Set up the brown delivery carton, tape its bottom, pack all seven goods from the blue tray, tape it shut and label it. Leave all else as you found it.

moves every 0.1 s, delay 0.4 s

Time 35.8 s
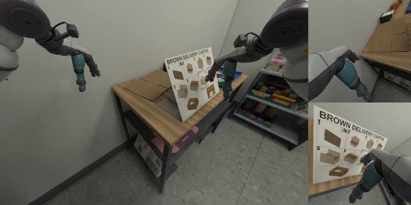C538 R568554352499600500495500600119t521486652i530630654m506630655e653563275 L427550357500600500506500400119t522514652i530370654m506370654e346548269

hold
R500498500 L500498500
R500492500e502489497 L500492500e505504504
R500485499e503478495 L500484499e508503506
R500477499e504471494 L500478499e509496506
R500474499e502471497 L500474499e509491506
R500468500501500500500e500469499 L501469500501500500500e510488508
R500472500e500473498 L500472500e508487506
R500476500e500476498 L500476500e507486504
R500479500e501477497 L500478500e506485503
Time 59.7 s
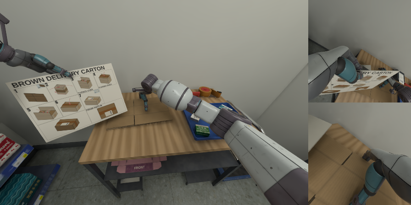C538 R478628410497600490472508596119t521467641i530650641m506650642e581587322 L393550370580558516550450430000t520453653i528437654m506433654e339571250

R516500461499503500500e524507487
R515500461499503499500i499499500e523506487
R515500461499503499500i499500500
R515499462499503499500
R514496465498503500500 Lt513472488m500509495
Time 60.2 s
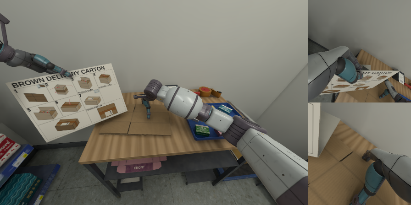C538 R485628391496599490477509597119t521467640i530648641m506650642e594592316 L393550370580558516550450430000t520453653i528437654m506433654e339571250

R512489471498503500500t501502501i500501499m500498501
R510473487t501506503i500502499m500495504
R512460503498501502500t501509505m500492506 Lm501507497
R525458517494501507500t500510507m500490508e518484497
R541469522491502512500t500508505m500489507
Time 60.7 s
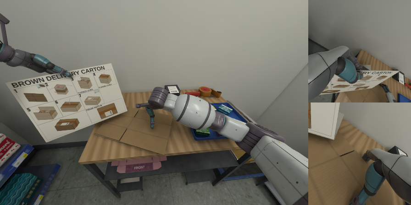C538 R492628373496600491483508598119t521467640i529648640m506650642e606595309 L393550370580558516550450430000t520453653i528437654m506433654e339571250

R552476525490502515500t500504502m500489506
R552479523490502516500m500489504 L503499503m500508496
R534486515494502511500t500503502m500489502 L506499518500502500500
Rt500505503m500489501 L509501535500503500500
R499501501t500506503m500490500 L511502547499504500500
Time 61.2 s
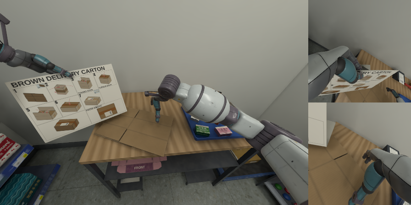C538 R503612373487598484485514598119t521478648i530650640m506638651e615589306 L393550371580558516550450430000t521453653i528437655m506433654e340571250

Rt500507503m500490500 L512502550499504500500
Rt500509503m500490500 L514500549500504500500
Rt500510502m500495500 L515499547501504500500
Rt500508501m500496500 L515499546501503501500
Rt500503500 L516500545501503501500
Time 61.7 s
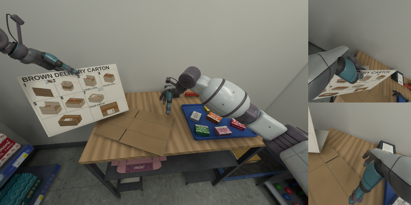C538 R516606378472593476485520597119t521484651i529650640m506620655e625587300 L396551382581558513548450428000t522453653i528436655m505434654e345573263

Rt500499500 L520501542500504500500
Rt500502500 L524502537500504500500
Rt500506500 L529502531501504500500t510472488m501507497e525491528
Rt500509500 L532503527501505500500e524492524
Rt500499500i500498501m500499500 L535503523500506500500
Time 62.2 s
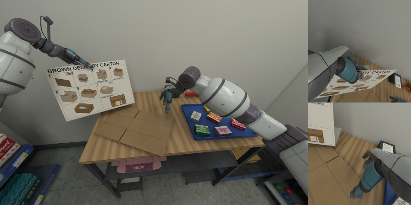C538 R516606378472593476485520597114t521496654i529650640m506610655e624587300 L402551403581558507542450425000t522453653i528436655m505434654e360570286

Rt500507501i500491505m500496500 L538504521500506500500
Rt500501500i500497503m499500500 L540504519500506501500
Rt500500499i500496504 L541505519500506500500
Rt500499499i501495504m500502500 L541503519501506500500
Rt500502499i501491506 L540503519500506500500
